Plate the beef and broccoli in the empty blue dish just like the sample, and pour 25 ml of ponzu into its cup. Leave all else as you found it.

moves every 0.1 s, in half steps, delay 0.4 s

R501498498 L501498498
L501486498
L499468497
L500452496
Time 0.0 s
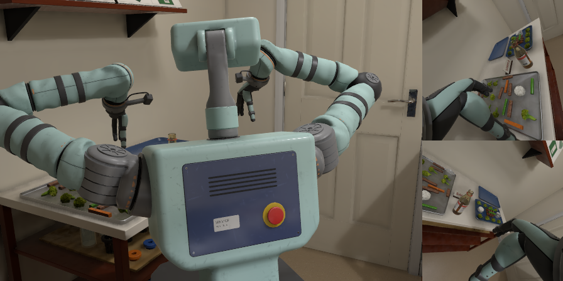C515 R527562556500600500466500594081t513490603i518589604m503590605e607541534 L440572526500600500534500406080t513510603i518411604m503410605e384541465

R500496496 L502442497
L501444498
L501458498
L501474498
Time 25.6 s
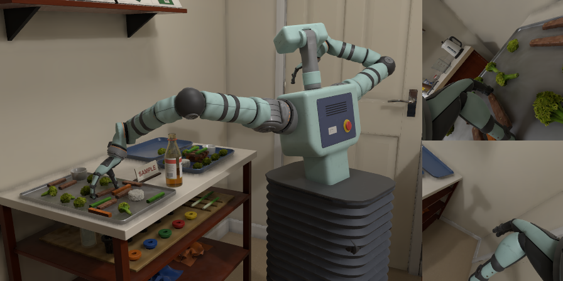C515 R608560744500600500432500574081t513490603i518589604m503590605e693541715 L413625571500600500558500581080t513510603i520412605m505410605e487551556

Lt500494500i500509499m500513500
Lt500496501i500497500m500499501
Lt500494501i500497501
Lt500491501i499499501m500500501
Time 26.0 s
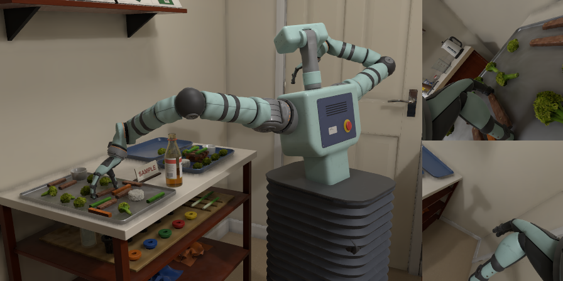C515 R608560744500600500432500574081t513490603i518589604m503590605e693541715 L413625571500600500558500581077t513504604i520416606m506413605e487552556

Lt500492500i500504500m500504500
Li500504500
hold
hold
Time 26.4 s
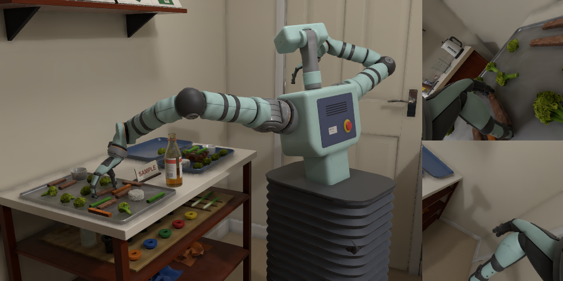C515 R608560744500600500432500574081t513490603i518589604m503590605e693541715 L413625572500600500558500581071t513501605i520417605m506417605e487552556

L503476499
L503450504
L505426524502506501500
L511414550500514500500
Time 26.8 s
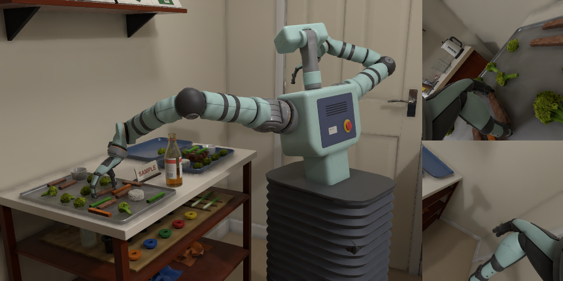C515 R608560744500600500432500574081t513490603i518589604m503590605e693541715 L413625571500600500558500581069t513499604i520418605m506417605e487552556

L517428580500526500500
L519452605500536500500
L520472616500542500500
L522484620500546500500
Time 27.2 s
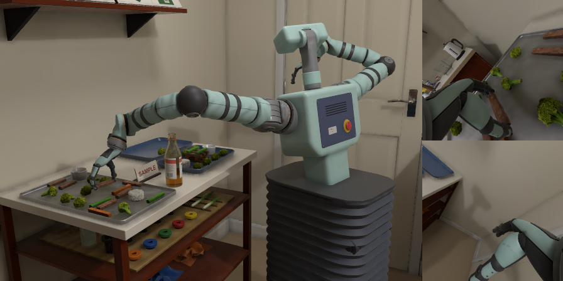C515 R608560744500600500432500574081t513490603i518589604m503590605e693541715 L413616574500600501560499580069t513499604i520418605m506417605e489549555

L522492620500546500500e478500536
L523496618503544499500
L523494618503546499500
L523498618500546500500
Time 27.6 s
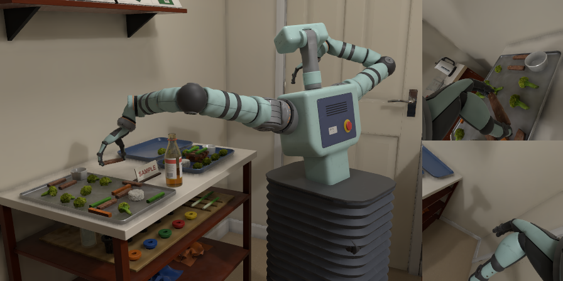C515 R608560744500600500432500574081t513490603i518589604m503590605e693541715 L417605595500600500578500563069t513499604i520418605m506417605e487548557

L521498619502546501500
L521498619503546499500
L523496618502546501500
L521496617502544501500
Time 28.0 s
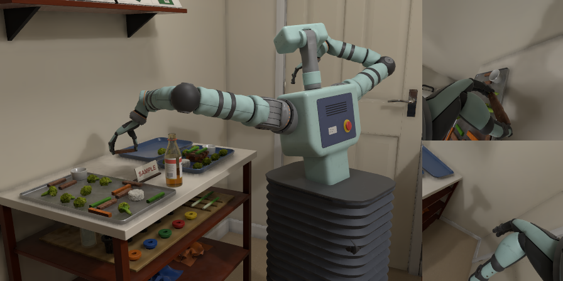C515 R608560744500600500432500574081t513490603i518589604m503590605e693541715 L422604622500600500595500531069t513499604i520418605m506417605e482549565

L521496619502546501500e483510575
L521498617502546501500
L523500618503544499500
L522504616503540499500
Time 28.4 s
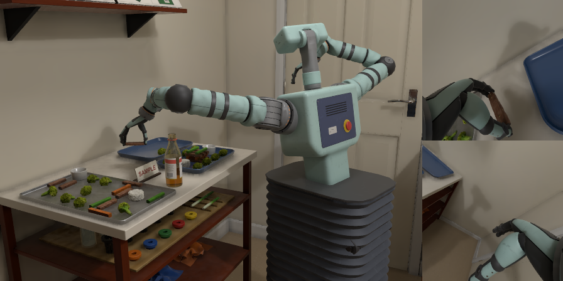C515 R608560744500600500432500574081t513490603i518589604m503590605e693541715 L427604649500600500600500496069t513499604i520418605m506417605e476551578

L517516601502530501500
L512532580502518501500
L509538546502510501500
L505536516
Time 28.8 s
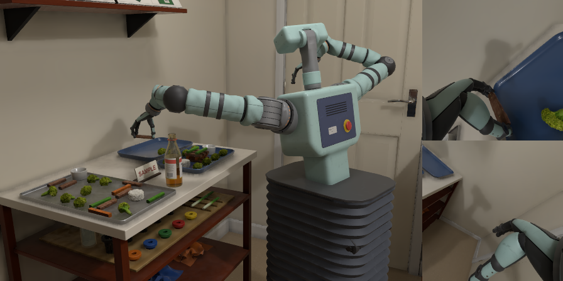C515 R608560744500600500432500574081t513490603i518589604m503590605e693541715 L432604677500600500593500462069t513499604i520418605m506417605e473554595

L501520503
hold
hold
hold
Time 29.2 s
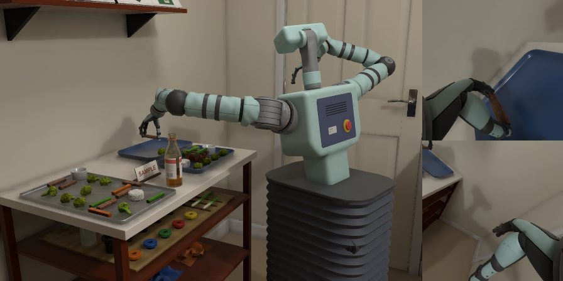C515 R608560745500600500432500574081t513490603i518589604m503590605e693541715 L435610695500600500585500447069t513499604i520418605m506417605e473560609

hold
hold
L500498496
Lt501494501i499504501
L500496496
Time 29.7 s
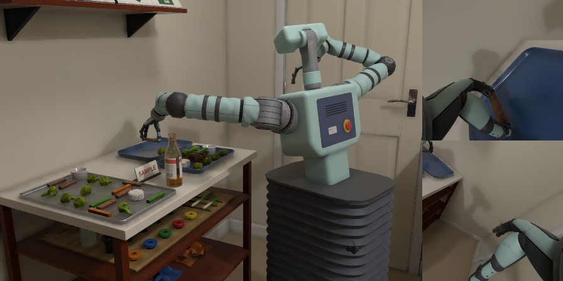C515 R608560744500600500432500574081t513490603i518589604m503590605e693541715 L435613696500600500585500447069t513499604i520418605m506417605e473561610

hold
hold
hold
hold
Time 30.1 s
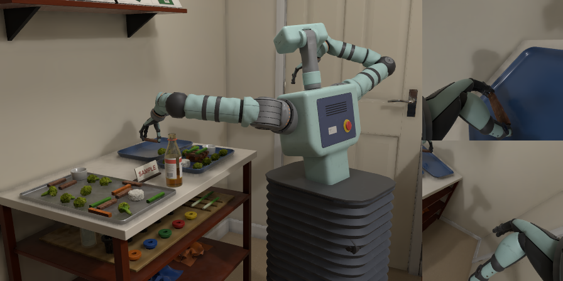C515 R608560744500600500432500574081t513490603i518589604m503590605e693541715 L435613695500600500585500447069t513499604i520418605m506418605e473562610

hold
L501506498
L502516497
L504526497
L503534499
L501532498
L501524498
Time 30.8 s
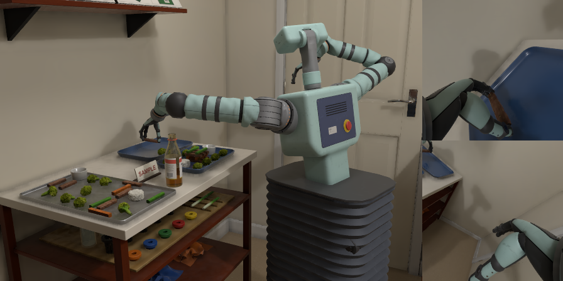C515 R608560744500600500432500574081t513490603i518589604m503590605e693541715 L434614695500600500585500447069t513500605i520418605m506418605e473562610

L502518497
L501510498500502500500t500495500i500502500m500502500
L501504498t500498500i500501500m500501500
Lt500501500i500499500m500499500
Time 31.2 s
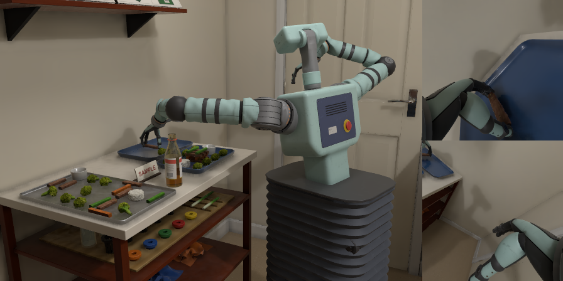C515 R608560744500600500432500574081t513490603i518589604m503590605e693541715 L435621695500600500585500447069t513500605i520418605m506418605e473565610

Lt500501500i500499500m500499500
Lt500502500i500498500m500498500
hold
L501496498i500498500m500498500
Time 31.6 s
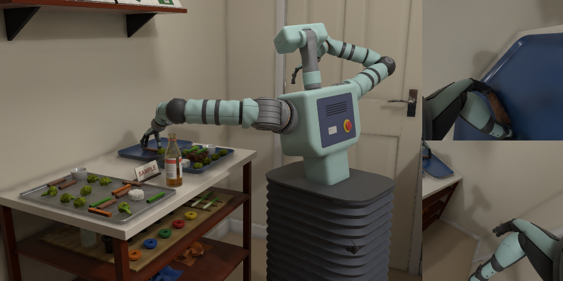C515 R608560744500600500432500574081t513490603i518589604m503590605e693541715 L435624695500600500584500446070t513500604i520418605m506418605e473567611

Lt500504500i500499500
L498496499i500501500
hold
Lm500501500
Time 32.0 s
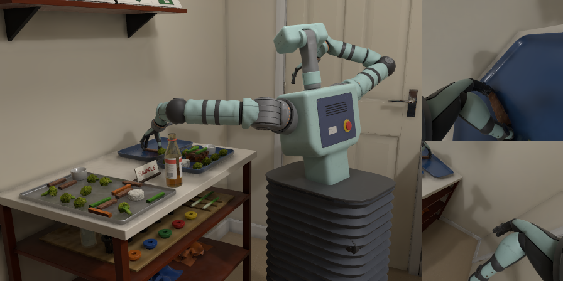C515 R608560744500600500432500574081t513490603i518589604m503590605e693541715 L435625695500600500584500446074t513502604i520415605m506416605e473567611

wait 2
L501472498
L499446493500498500500
L491426467500496500500e499460472
L482420437500492500500e499454449
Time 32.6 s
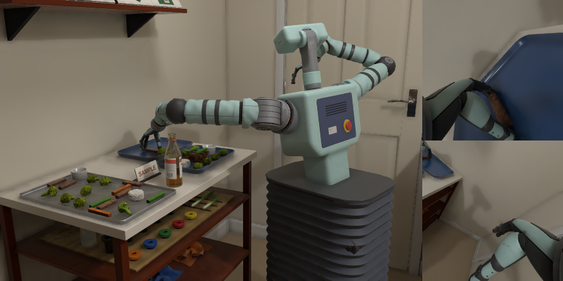C515 R608560744500600500432500574081t513490603i518589604m503590605e693541715 L434624695500600500584500446078t513506604i520416605m506415605e473567611

L474436407500486500500e500464431
L465460386500482500500t500496500i500504500m500503500e504474415
L461480377501478498500t500491500i500509500m500509500
L462492376499476497500t500493500i500503500m500501500
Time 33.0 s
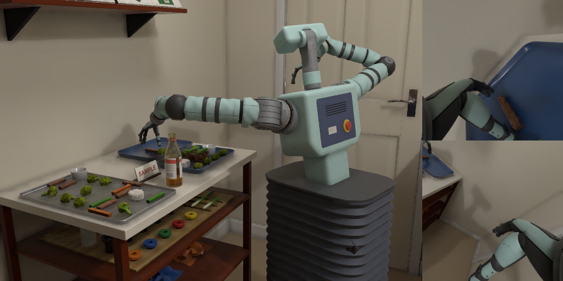C515 R608560745500600500432500574081t513490603i518589604m503590605e693541715 L433615692500600500585500448078t513506604i520416605m506415605e473562608

L461496377498476499500t500495500i500502500m500503500
L463498378498476499500i500503500m500503500
L463498378498476499500t499495500i500505500m500505500
L464496377500476500500i500505500m500505500
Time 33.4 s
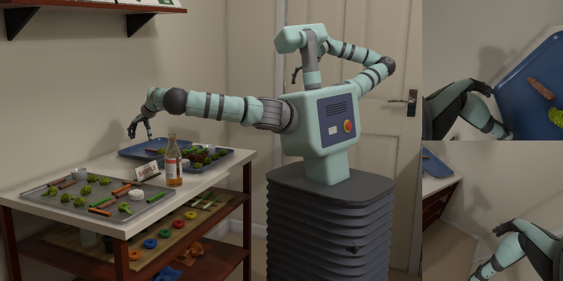C515 R608560744500600500432500574081t513490603i518589604m503590605e693541715 L426605669500600501591501459070t513502605i520420605m506419605e474555589

L464496377500476500500t500499500i500501500m500501500
L463498378497476501500t500495500i500503500m500503500
L462498380497476501500t500499500i500501500
L463498378500476500500t500497500i500502500
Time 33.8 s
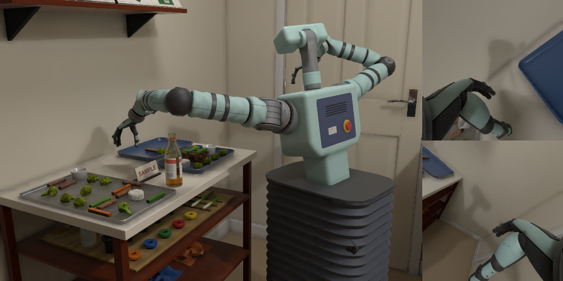C515 R608560744500600500432500574081t513490603i518589604m503590605e693541715 L417605642501600501597500477060t513497604i520425605m506423605e478553572

L463498378500476500500t500501500i501500500
L464496379500476500500
L464496379500476500500
L463498378497476501500
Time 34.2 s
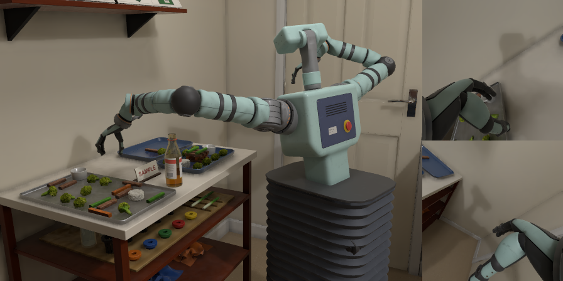C515 R608560744500600500432500574081t513490603i518589604m503590605e693541715 L408605615500600500600500495053t513493605i520428605m506427605e484551561

L463498378497476501500
L463498381499478502500i499500500
L466498392499484502500
L473500405499490502500
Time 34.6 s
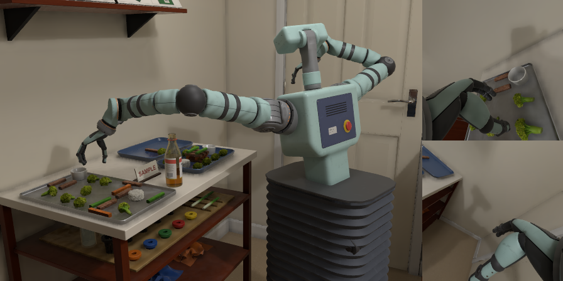C515 R608560744500600500432500574081t513490603i518589604m503590605e693541715 L399605588501600501599499514053t513493605i520428605m506427605e488549556

L481508432499494502500
L488514459
L496510482
hold
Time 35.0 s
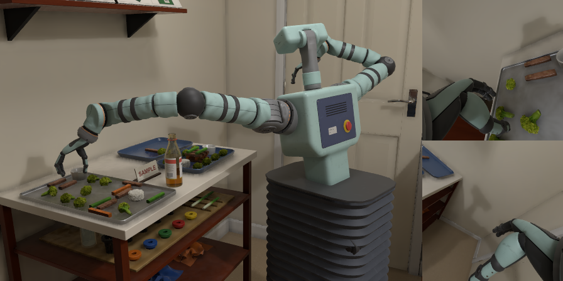C515 R608560744500600500432500574081t513490603i518589604m503590605e693541715 L391606562501600501596499529053t513493605i520428605m506427605e486552557

hold
hold
hold
hold
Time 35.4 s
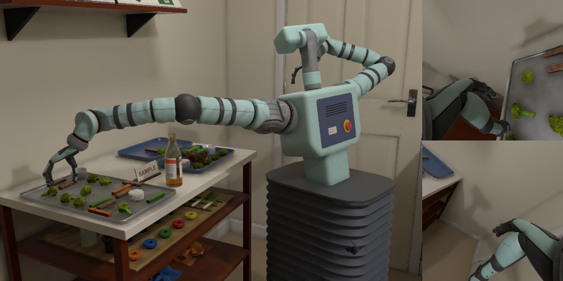C515 R608560744500600500432500574081t513490603i518589604m503590605e693541715 L387608551500600501595500532053t513493605i520428605m506427605e483556560

L503496502
hold
L503496502
hold
hold
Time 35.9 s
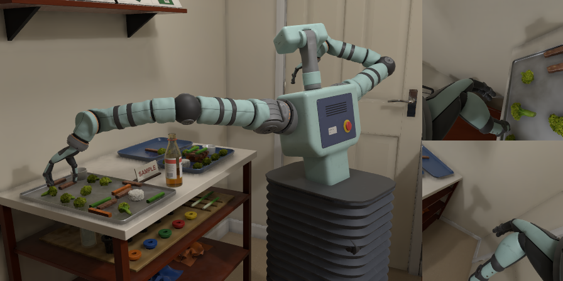C515 R608560744500600500432500574081t513490603i518589604m503590605e693541715 L387608551500600501595500532053t513493605i520428605m506427605e483556560

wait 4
L501512507
L498532515
L498548515498502499500
L499556513
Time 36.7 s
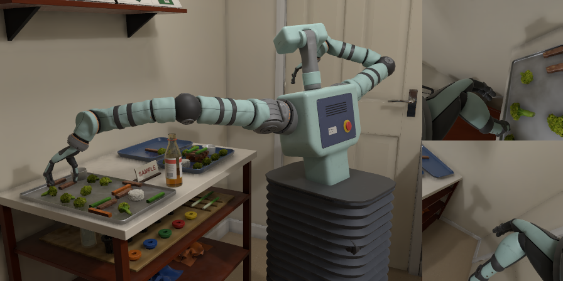C515 R608560744500600500432500574081t513490603i518589604m503590605e693541715 L388608552500600501595500532053t513493605i520428605m506427605e483556560

L501546507
L502530501
L503512499
hold
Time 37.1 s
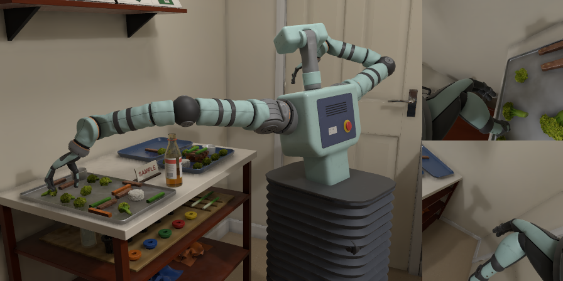C515 R608560744500600500432500574081t513490603i518589604m503590605e693541715 L387615554500600500595500531053t513493605i520428605m506427605e482559561

hold
L503496499t500497500i500503500m500503500
Lt500492500i500509500m500508500
Lt500488500i500512500m500512500
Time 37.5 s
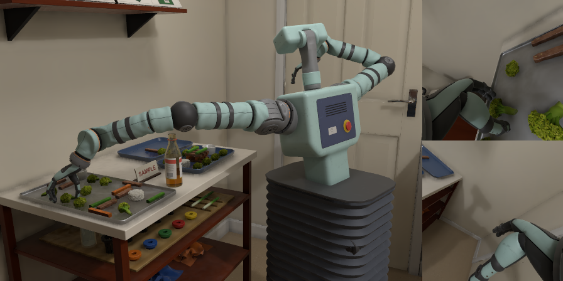C515 R608560744500600500432500574081t513490603i518589604m503590605e693541715 L387624555500600500595500531053t513493605i520428605m506427605e481562562

Lt500489500i500512500m500512500
Lt500490500i500510500m500511500
Lt500502500i500499500m500505500
Lt501497499i500502499m500500499
Lt501495499
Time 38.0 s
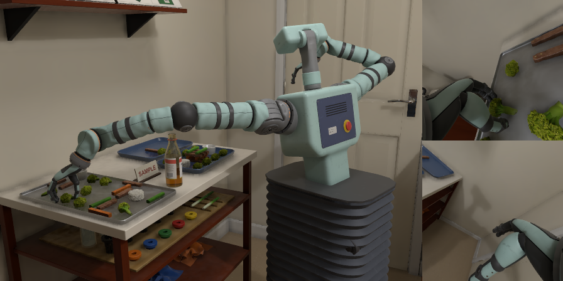C515 R608560744500600500432500574081t513490603i518589604m503590605e693541715 L387624555500600500595500531039t513487605i520436605m506435605e481562562

Lt500494499i500504499m500501499
hold
hold
L503472499i499504500
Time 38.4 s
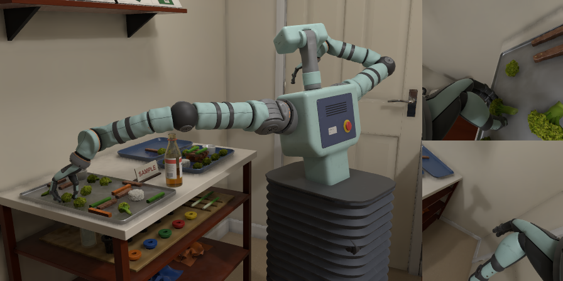C515 R608560744500600500432500574081t513490603i518589604m503590605e693541715 L387624555500600500595500531031t513485605i520439605m506442605e481562562

L506444506
L517424530
L531418556
L544434582500502500500
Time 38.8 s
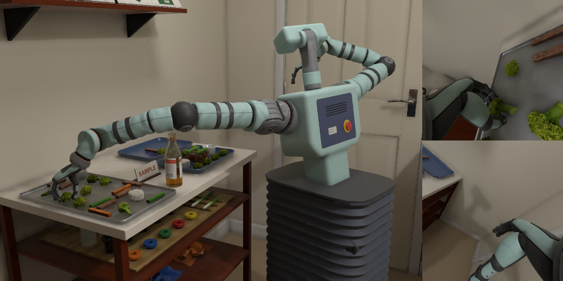C515 R608560744500600500432500574081t513490603i518589604m503590605e693541715 L387624555500600500595500531029t512483604i520440605m506442605e481562562

L554458601
L557478612503502499500
L559490616
L559496616501502498500
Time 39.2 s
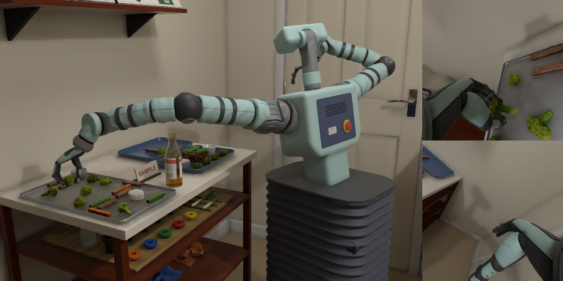C515 R608560744500600500432500574081t513490603i518589604m503590605e693541715 L390610562500600500595500531029t512483604i520440606m506442605e485554558

L559496616
L559496616501502498500
L561498617501504498500
L559498616
